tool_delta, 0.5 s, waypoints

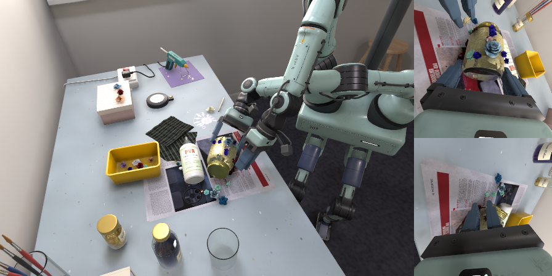R 83 612 509, -50 83 -25, -62 -55 -56, 19. L 35 630 614, -46 54 -71, -87 -45 22, 87. Camera 679, -3 69 72, 100 5 0

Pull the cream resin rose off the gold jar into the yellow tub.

R500499487500500500495 L500500500500500500490
